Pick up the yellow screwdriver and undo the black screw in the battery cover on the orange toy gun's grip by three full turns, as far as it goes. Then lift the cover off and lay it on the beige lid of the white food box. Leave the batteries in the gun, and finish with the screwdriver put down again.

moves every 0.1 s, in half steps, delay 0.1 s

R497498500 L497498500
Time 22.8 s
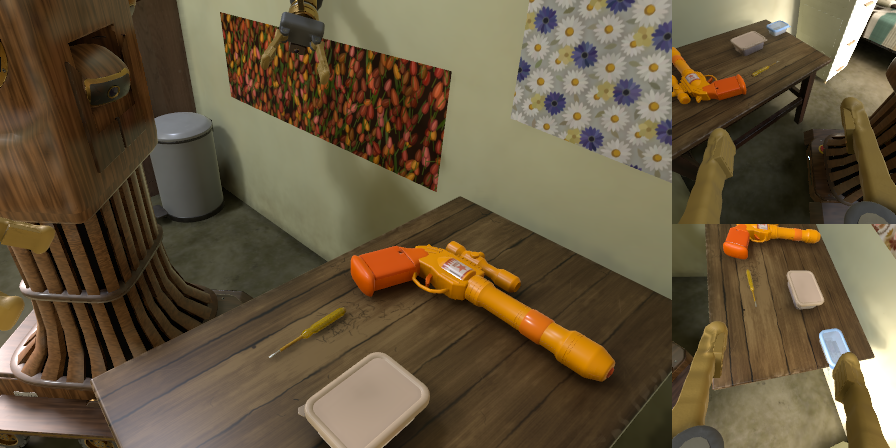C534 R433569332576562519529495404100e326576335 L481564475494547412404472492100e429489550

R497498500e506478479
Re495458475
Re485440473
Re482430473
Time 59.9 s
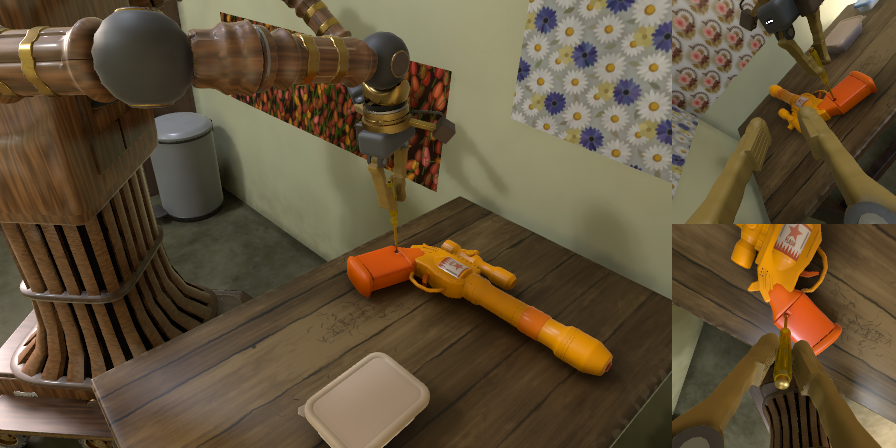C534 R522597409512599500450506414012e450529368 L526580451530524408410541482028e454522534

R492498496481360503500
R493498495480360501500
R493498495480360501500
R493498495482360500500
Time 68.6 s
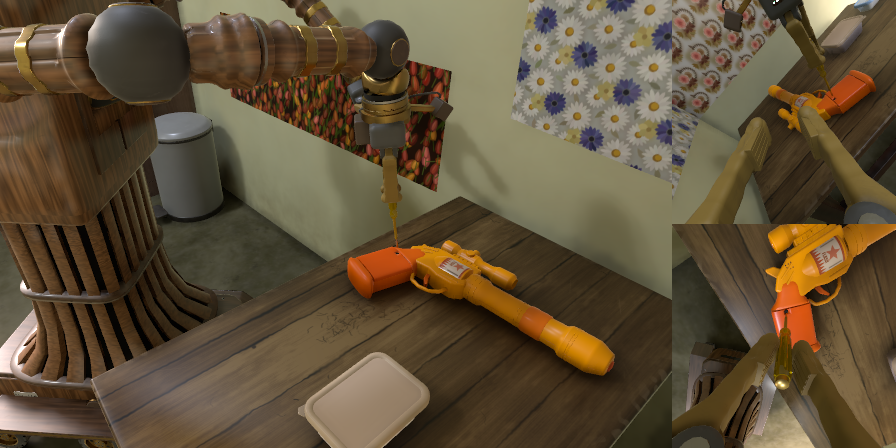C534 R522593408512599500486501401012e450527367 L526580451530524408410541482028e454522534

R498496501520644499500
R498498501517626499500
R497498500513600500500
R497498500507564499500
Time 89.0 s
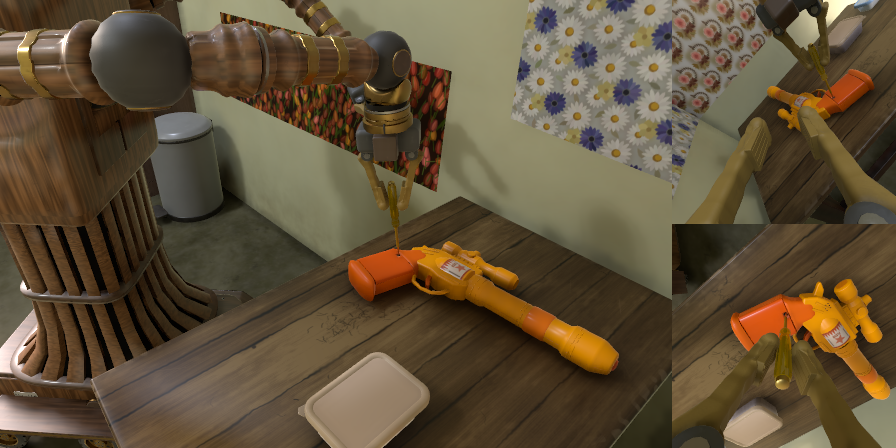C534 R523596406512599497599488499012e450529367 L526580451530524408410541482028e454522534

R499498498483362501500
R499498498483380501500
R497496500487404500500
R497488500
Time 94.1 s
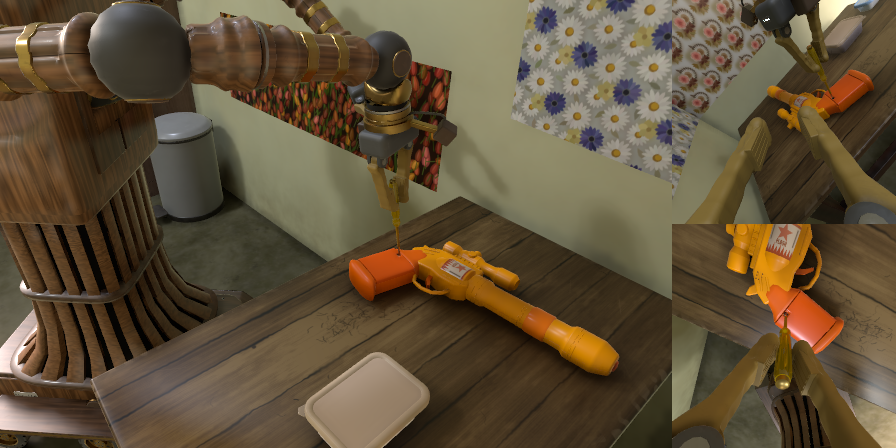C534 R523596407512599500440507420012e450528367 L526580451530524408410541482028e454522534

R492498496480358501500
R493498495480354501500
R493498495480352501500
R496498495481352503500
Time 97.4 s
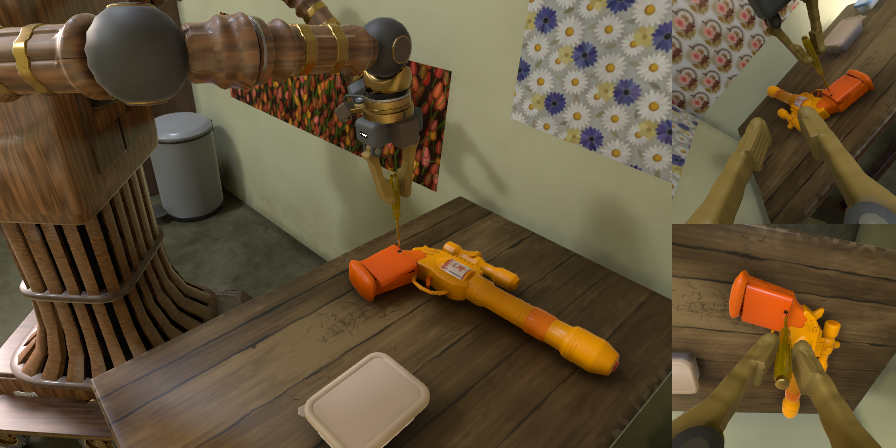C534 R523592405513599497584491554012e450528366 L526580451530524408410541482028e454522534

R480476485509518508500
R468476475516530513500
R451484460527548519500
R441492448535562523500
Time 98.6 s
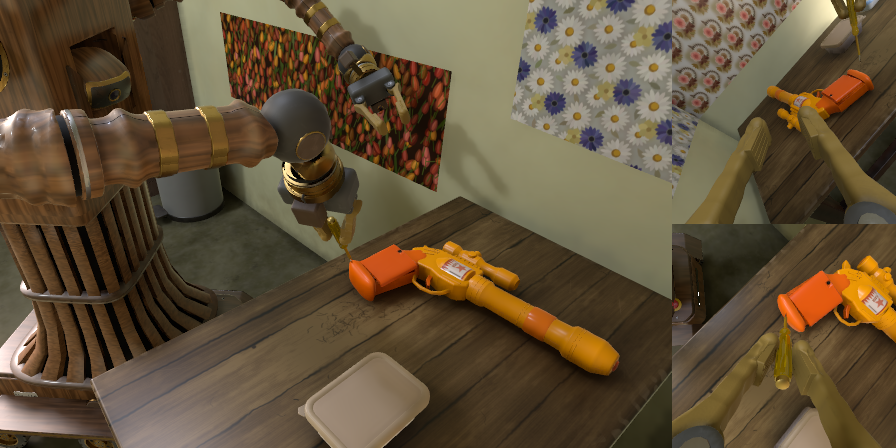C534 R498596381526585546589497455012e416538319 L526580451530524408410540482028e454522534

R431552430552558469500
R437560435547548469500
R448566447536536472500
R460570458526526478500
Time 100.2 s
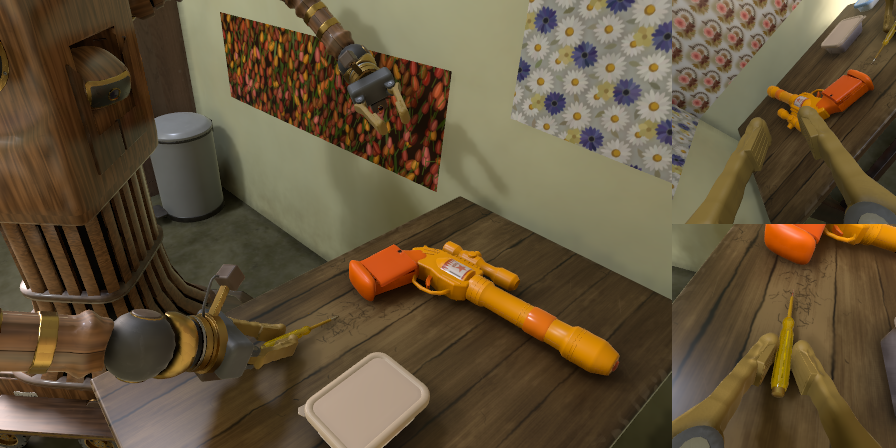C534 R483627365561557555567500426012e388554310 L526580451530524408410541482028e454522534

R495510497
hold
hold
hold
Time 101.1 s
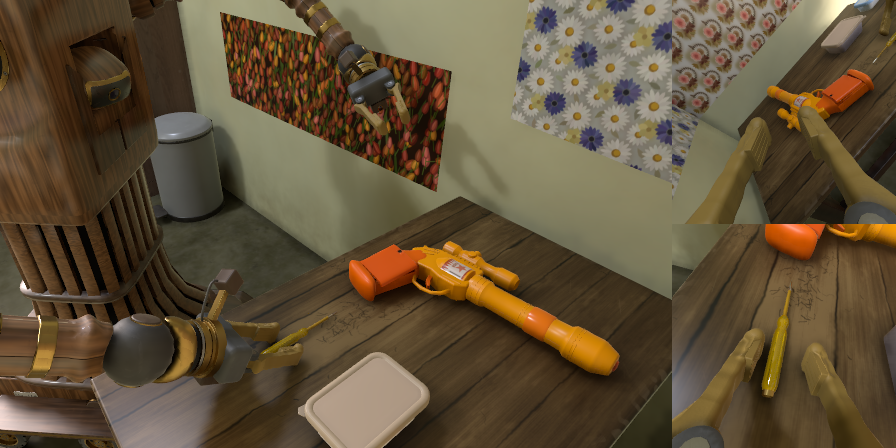C534 R483627364561557555567500426039e387554310 L526580451530524408410541482028e454522534

R537434534502508496535
R554436551505510493500
R557446562505510493500
R553458563505508493500
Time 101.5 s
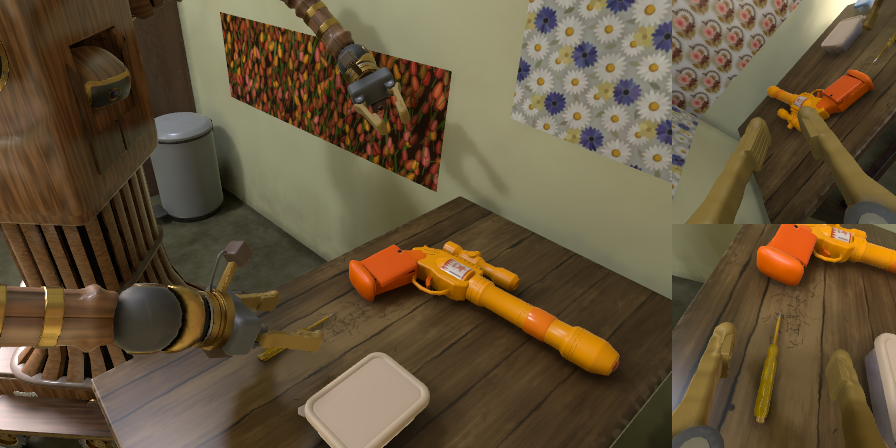C534 R489617369565555553564500423086e394547311 L526580451530524408410541482028e454522534

R549468555502508493500e620424540
R547474547502510493500e618428550 Le510516478
R558478550501512492500
R573476564501516492500
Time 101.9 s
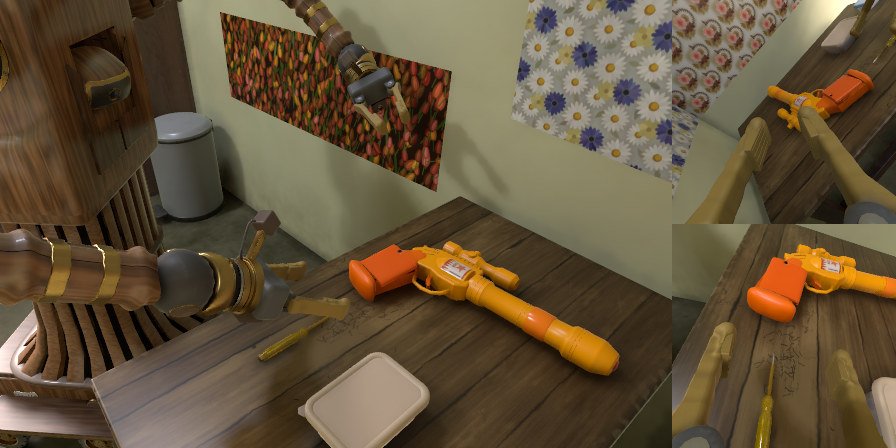C534 R497613377568551552561500421086e407538315 L526580451530524408410541482028e454522534

R583482577502514493500
R585488583502514493500
R577498576
R565506568502506496500
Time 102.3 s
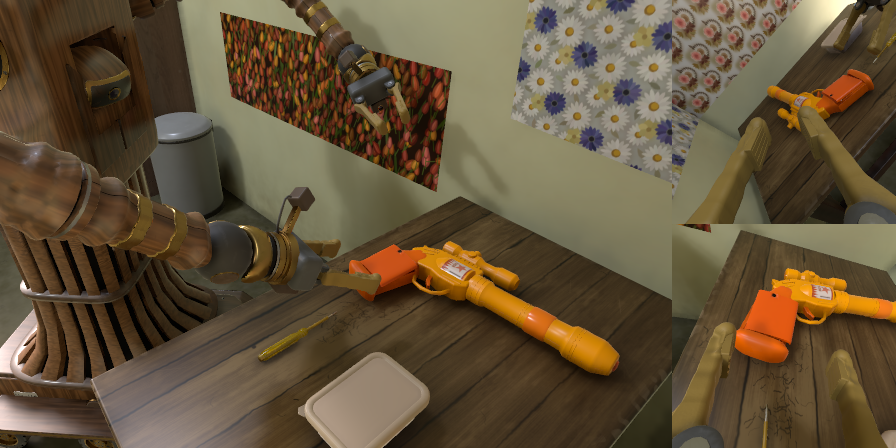C534 R509610388574548548555499416086e425530327 L526580451530524408410541482028e454522534

R548508554
R533508540
R519504526
hold
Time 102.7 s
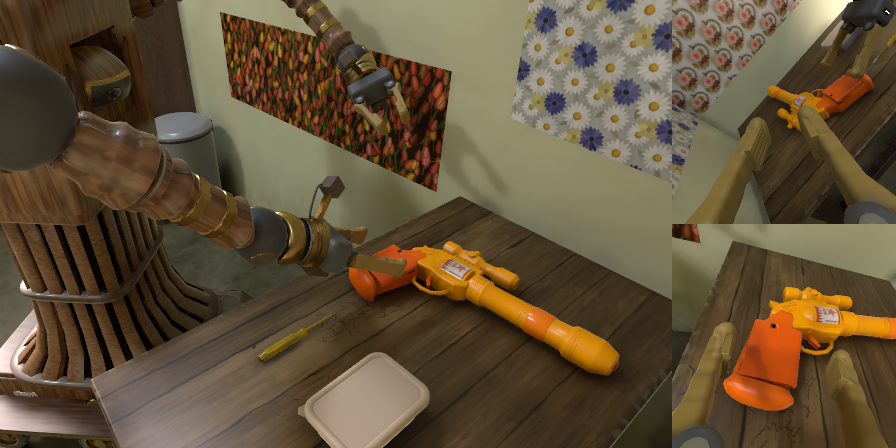C534 R519612398576546546553498415086e436531338 L526580451530524408410541482028e454522534

hold
hold
hold
R500502503
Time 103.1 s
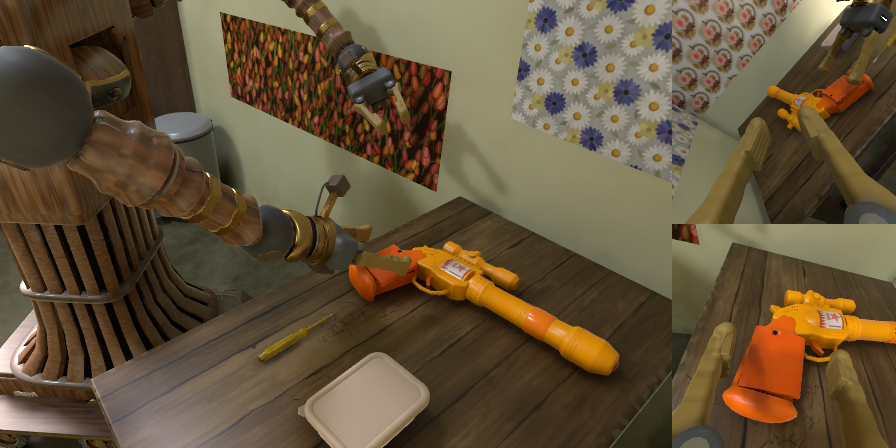C534 R520612399576546546552498415086e436531339 L526580451530524408410541482028e454522534

R504508505
R508516509499500498500
R510522512
R510524512
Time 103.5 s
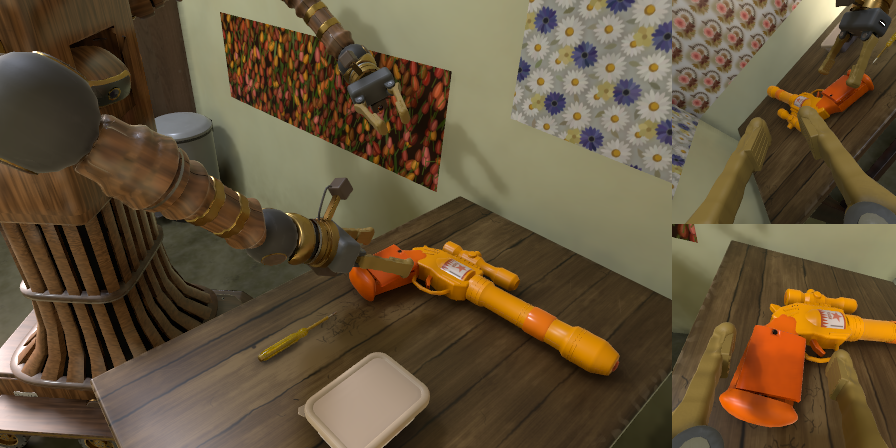C534 R521614399576546546552498415086e437532340 L526580451530524408410541482028e454522534

R508524509e513548518 Le512518477
R502518506e512544514
R498512504e505536509
R497506503
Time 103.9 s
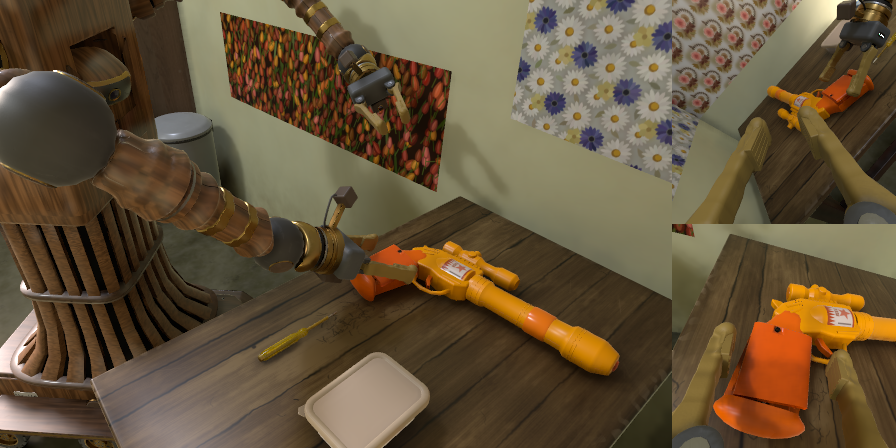C534 R523618401576546546552498415086e439537342 L526580451530524408410541482028e454522534

hold
hold
R497498503500500500460
R497496503500500500460
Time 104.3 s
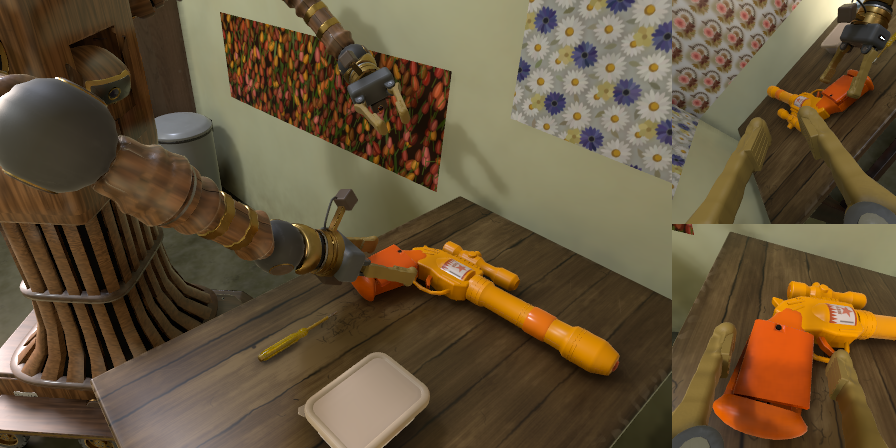C534 R523619401576546546552498415086e439538342 L526580451530524408410541482028e454522534

R497496503500500500460
R497496503500500500460
R496496501500500500490
R496496501500500500490
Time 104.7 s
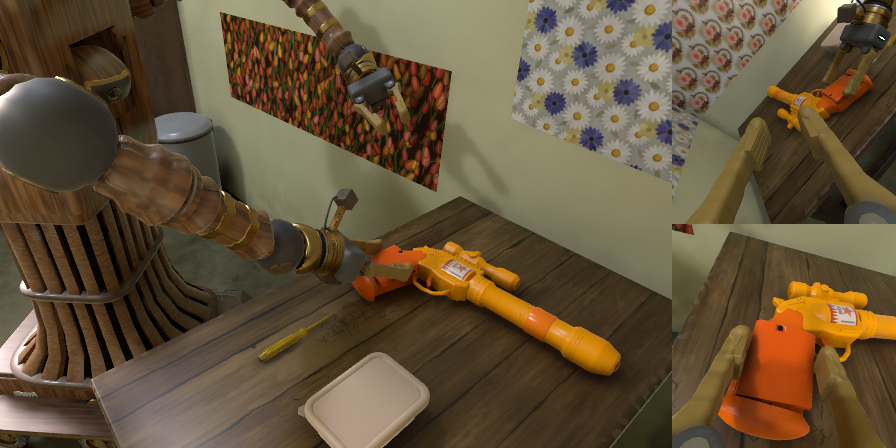C534 R523619401576546545552498415062e439538342 L526580451530524408410541482028e454522534

R496496501500500500490
hold
R497496503
hold
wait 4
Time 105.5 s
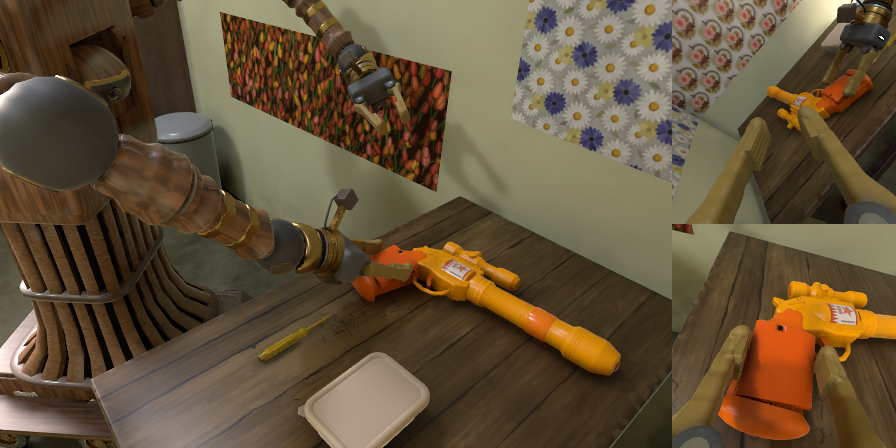C534 R523619401576546545552498415061e439538342 L526580451530524408410541482028e454522534

hold
R495496504
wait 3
R497492503
R497486503
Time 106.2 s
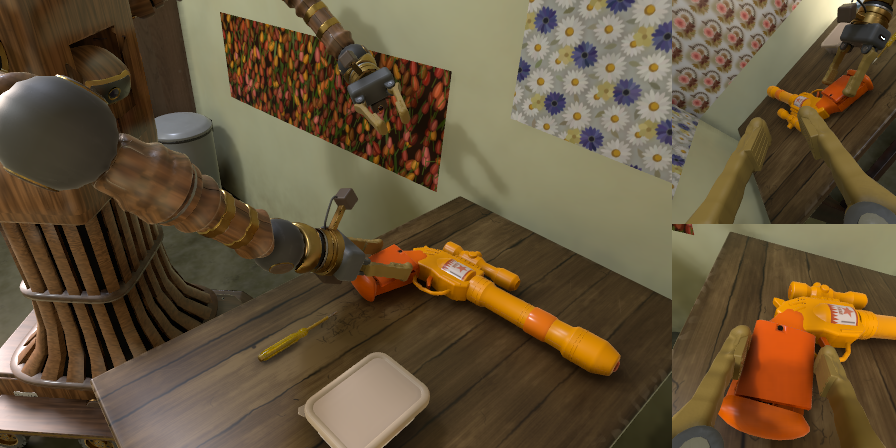C534 R523619401576546545552498415061e439538342 L526580451530524408410541482028e454522534

R498474501
R499462498
R496454485500498500500
R490452466498496501500
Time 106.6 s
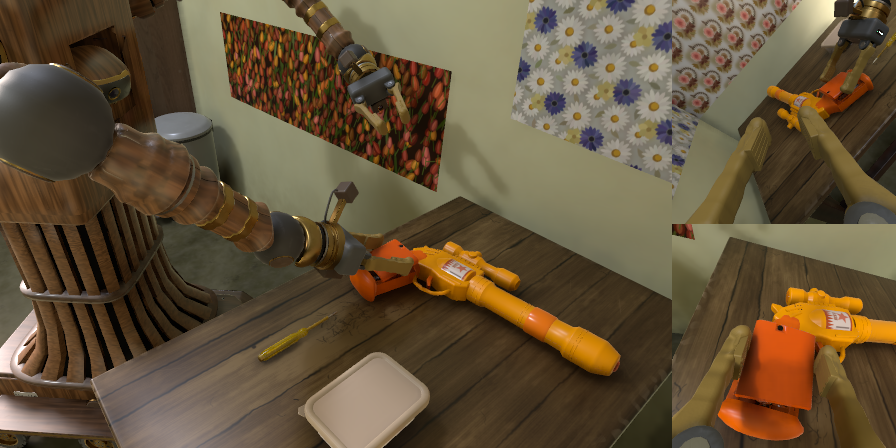C534 R523614400576546546552498415061e438534341 L526580451530524408410541482028e454522534

R483458436498494501500
R477466417498492504500
R473478413498492504500
R476486418498492504500
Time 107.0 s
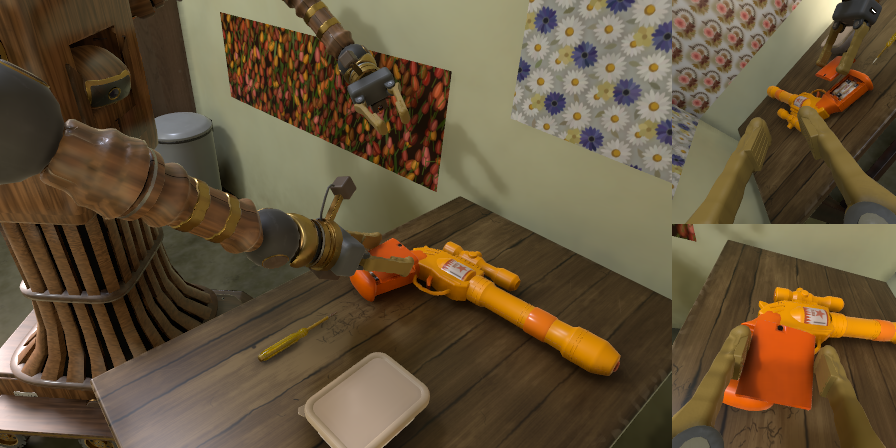C534 R521610391574548548555498416061e432532334 L526580451530524408410541482028e454522534

R478494421498494504500
R480496415495496504500e415622446
R477498392495496504500e414612457
R471494375494492505500e425586469
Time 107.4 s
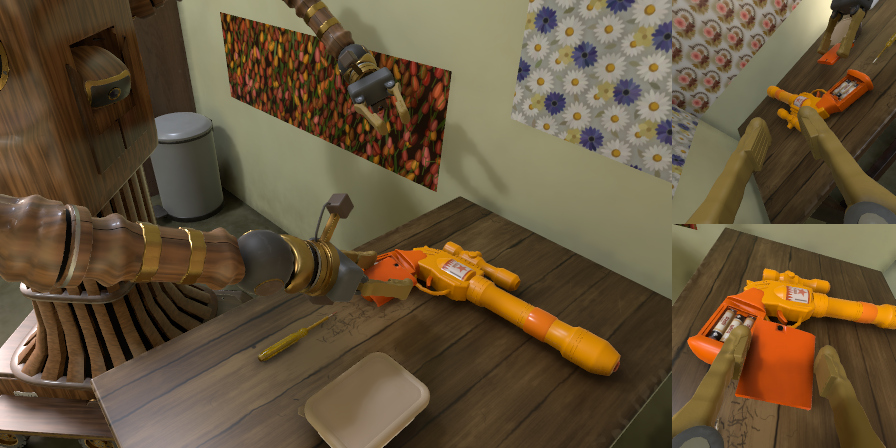C534 R518610375570551549558499418061e415548320 L526580451530524408410541482028e454522534

R469492367495490504500
R468492362497488505500
R470496365498488504500
R471500373498490504500
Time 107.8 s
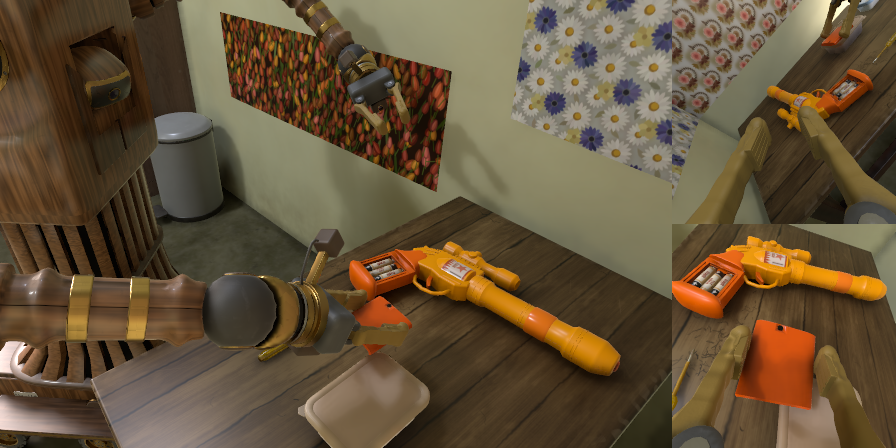C534 R514609356566555551562499421061e405554316 L526580451530524408410541482028e454522534

R475506393498492504500
R479512419497494503500
R485516448
R491516471498498501500
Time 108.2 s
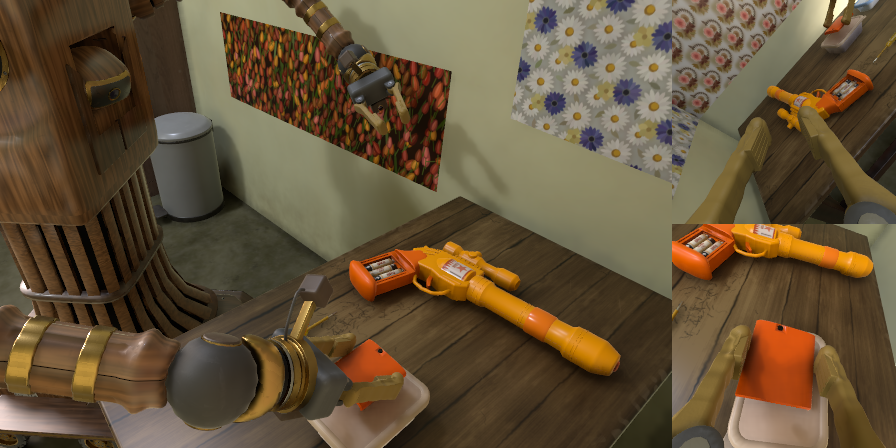C534 R510611339562557554566499425061e401556315 L526580451530524408410541482028e454522534

hold
hold
hold
hold
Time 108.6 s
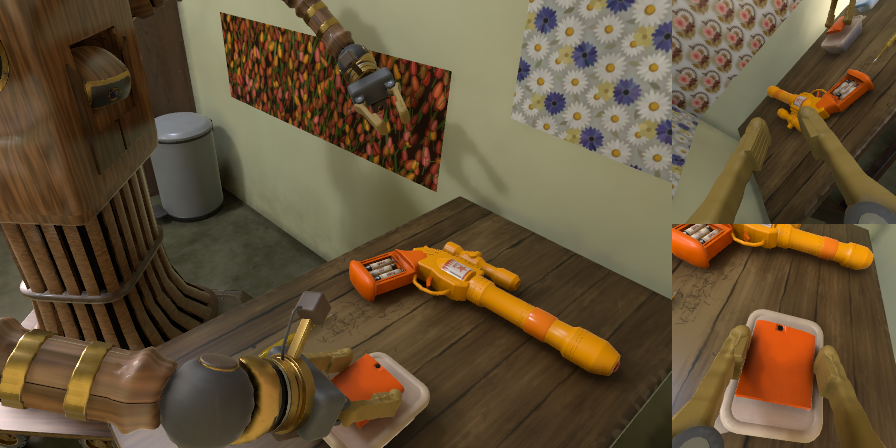C534 R510613337562557554566500425061e402556315 L526580451530524408410541482028e454522534

R498500501
R498504501
R497508500
R499510498
R499512498
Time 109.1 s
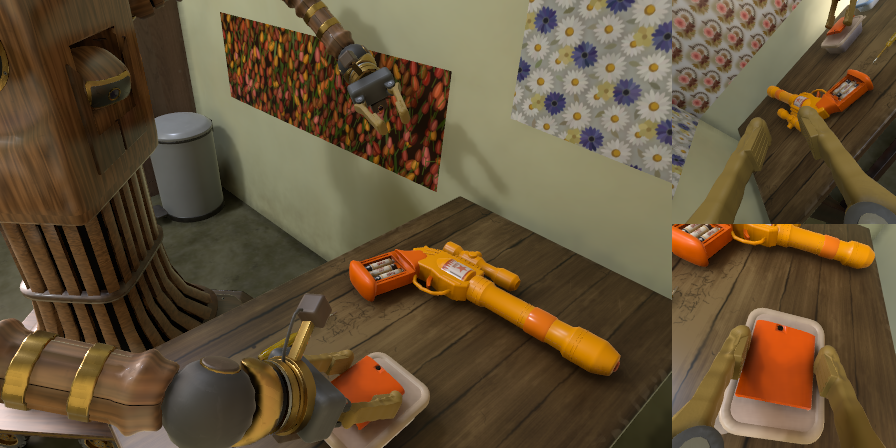C534 R510614337562557554566500425061e402557315 L526580451530524408410541482028e454522534

R497514500
R497514500
R496514501
R498514501
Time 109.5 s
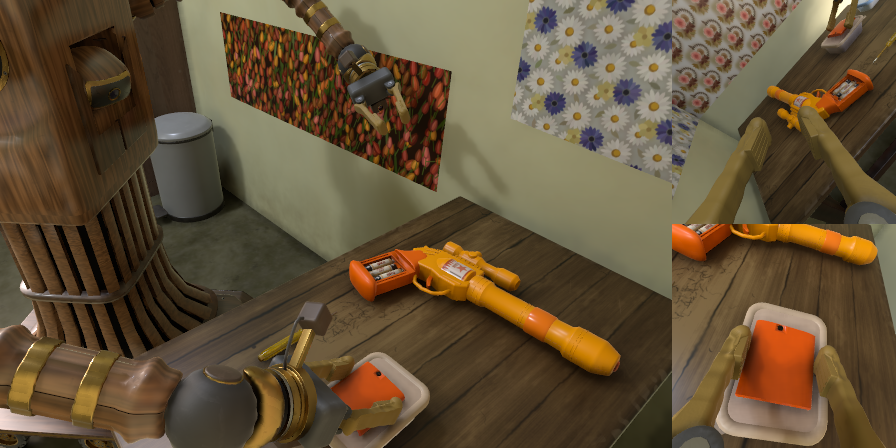C534 R510616337562557554566500425061e403558316 L526580451530524408410541482028e454522534

R497514503
R496498501
hold
L496498498
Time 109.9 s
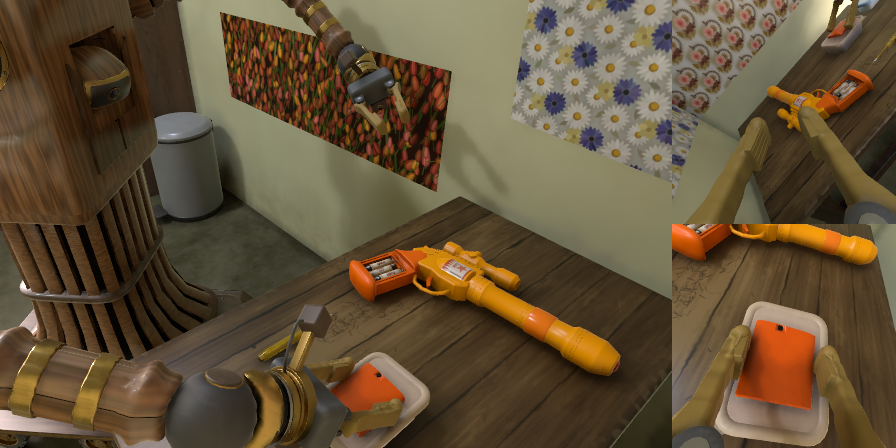C534 R510616337562557554566500425061e403559316 L526580451530524408410541482028e454522534

hold
hold
L496498501
R497498500500500500522
hold
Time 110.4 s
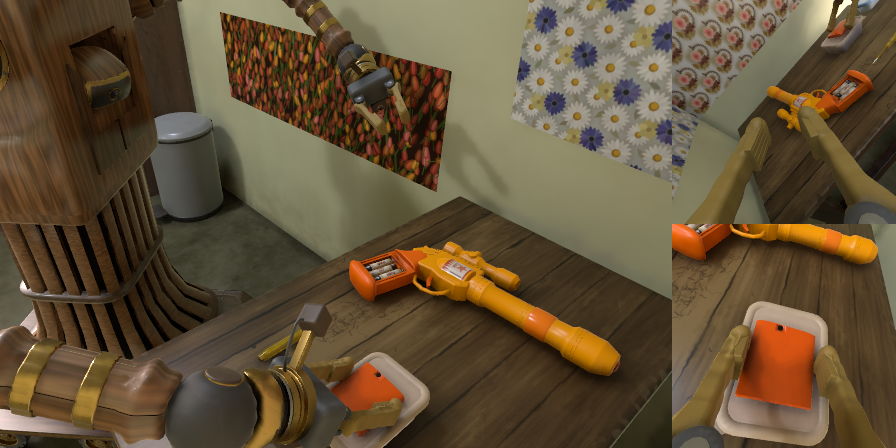C534 R510616337562557554566500425061e403558316 L526580450530524408410541482028e454522534

hold
hold
R497496503
R496490501
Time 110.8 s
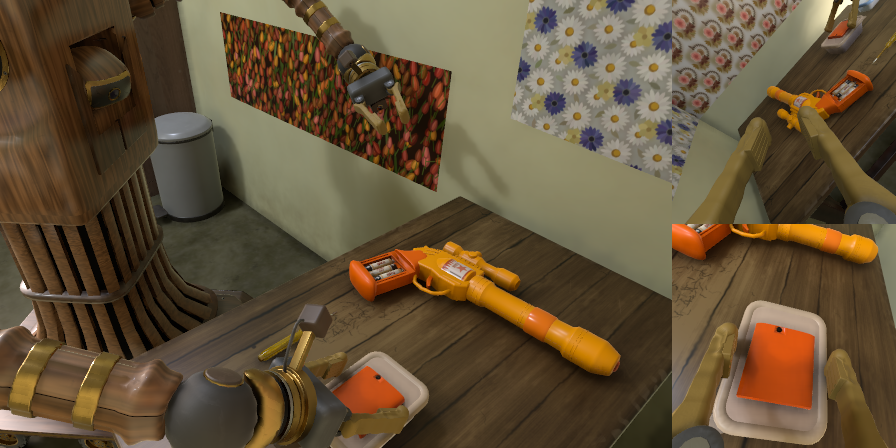C534 R510616337562557554566500425084e403558316 L526580451530524408410541482028e454521534

R494478500500500500516
R488462492
R479446484
R461430470
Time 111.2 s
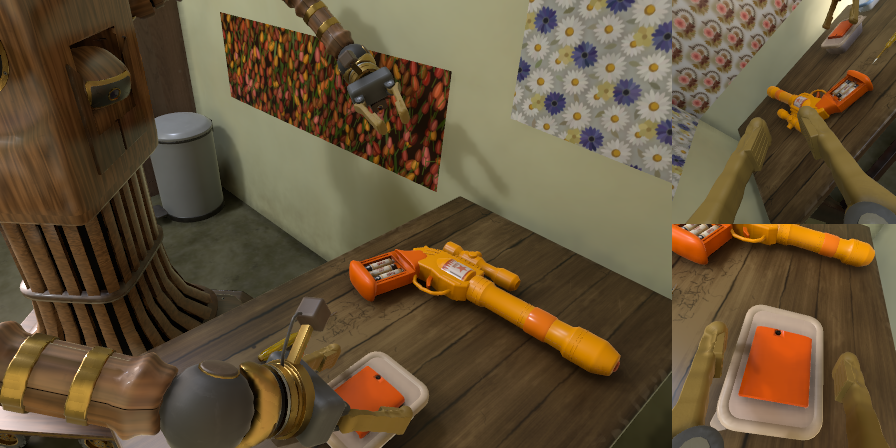C534 R509612336562557554566500425100e401556314 L526580451530524408410541482028e454521534

R447420458
R440422451
R439428449
R448446457
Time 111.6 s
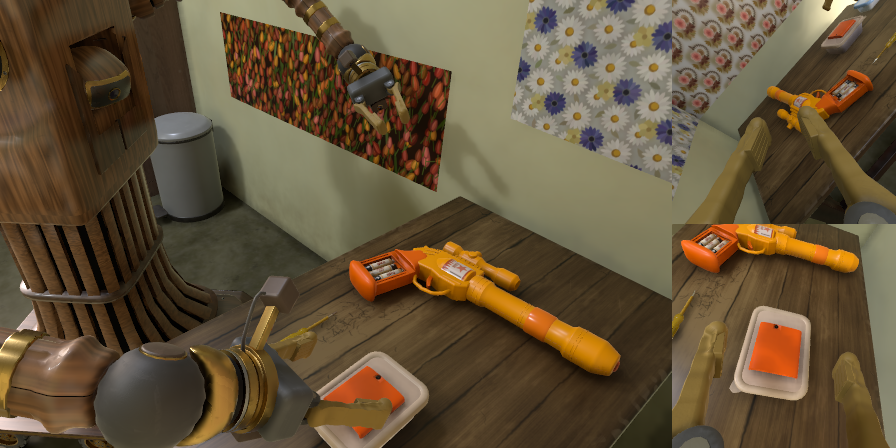C534 R502601329562557554566500425100e394550311 L526580451530524408410541482028e454522534

R460460468
R476476484
hold
hold
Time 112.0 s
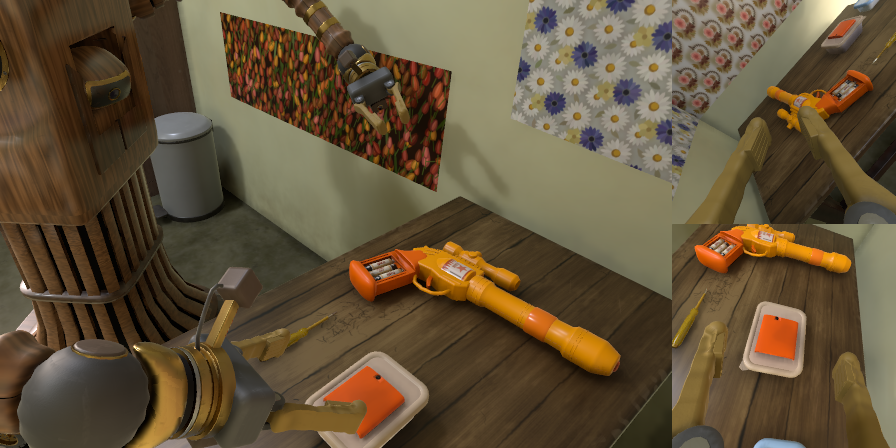C534 R496595325562557554566500425100e387546309 L526580451530524408410541482028e454522534

hold
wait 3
R496500498
hold
hold
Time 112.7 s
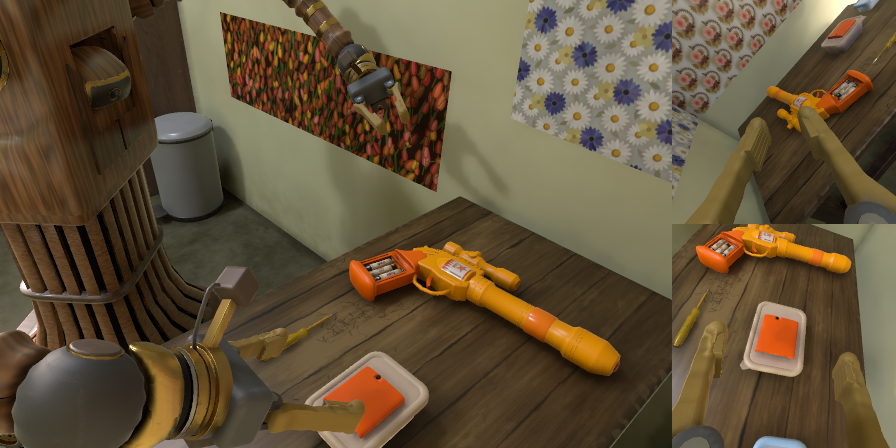C534 R496595324562557554566500425100e387546309 L526580451530524408410541482028e454521534

hold
hold
hold
hold
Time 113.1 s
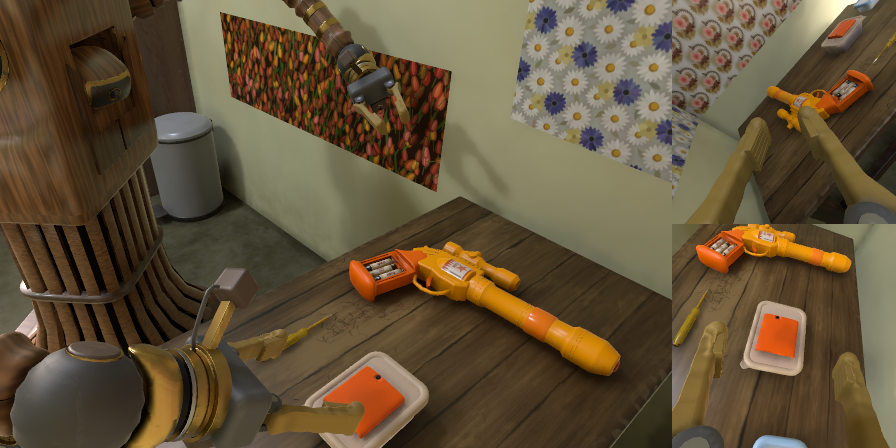C534 R496595324562557554566500425100e387546309 L526580451530524408410541482028e454521534

hold
hold
hold
hold
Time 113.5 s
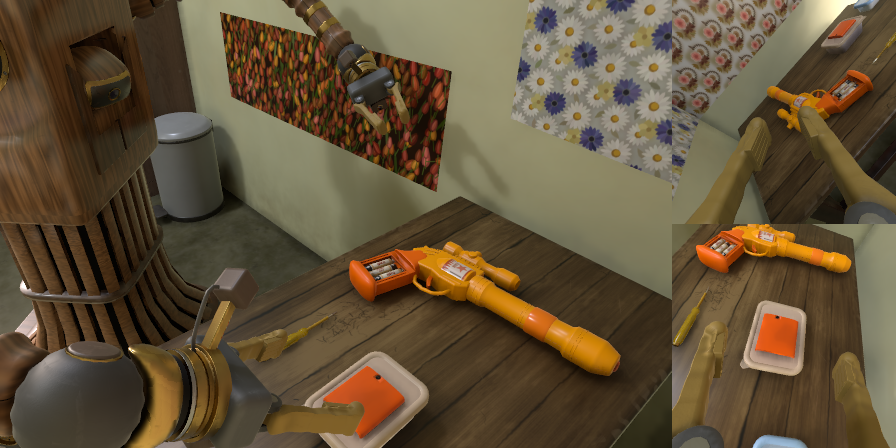C534 R496595324562557554566500425100e387546309 L526580451530524408410541482028e454521534

done
